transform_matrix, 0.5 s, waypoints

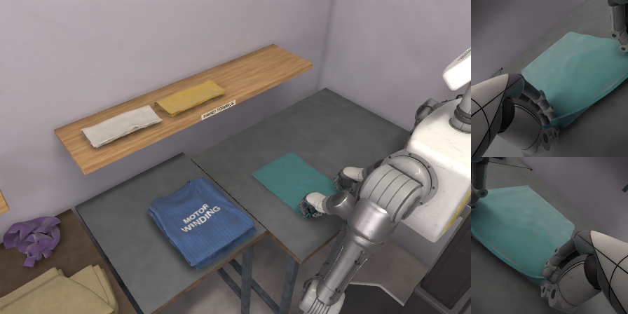R 371 -136 16, 10 1 -99, 99 8 10, 4, tips 18 47 129, 24 66 133, 7 68 133, -11 69 131. L 372 50 15, 11 -1 -99, -99 9 -11, 6, tips 18 -44 130, 24 -64 133, 6 -70 134, -11 -69 132. Base. Camera -128 865 1139, 57 -48 -67, -64 -77 0
right matrix: -0.080 0.992 0.102 0.371 0.997 0.080 0.013 -0.136 0.005 0.103 -0.995 0.016; gripper: 0.004; thumb: 0.018 0.047 0.129; index: 0.024 0.066 0.133; middle: 0.007 0.068 0.133; ring: -0.011 0.069 0.131
left matrix: -0.093 -0.989 0.112 0.372 -0.996 0.093 -0.012 0.050 0.002 -0.113 -0.994 0.015; gripper: 0.006; thumb: 0.018 -0.044 0.130; index: 0.024 -0.064 0.133; middle: 0.006 -0.070 0.134; ring: -0.011 -0.069 0.132
base: 0.000 0.000 0.000

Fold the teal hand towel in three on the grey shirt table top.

right matrix: -0.081 0.986 0.146 0.378 0.997 0.080 0.013 -0.137 0.001 0.147 -0.989 0.016; gripper: 0.000; thumb: 0.018 0.057 0.127; index: 0.024 0.057 0.132; middle: 0.007 0.063 0.133; ring: -0.011 0.065 0.131
left matrix: -0.093 -0.985 0.149 0.378 -0.996 0.091 -0.020 0.050 0.006 -0.150 -0.989 0.013; gripper: 0.000; thumb: 0.018 -0.055 0.127; index: 0.024 -0.057 0.132; middle: 0.006 -0.063 0.133; ring: -0.011 -0.063 0.132
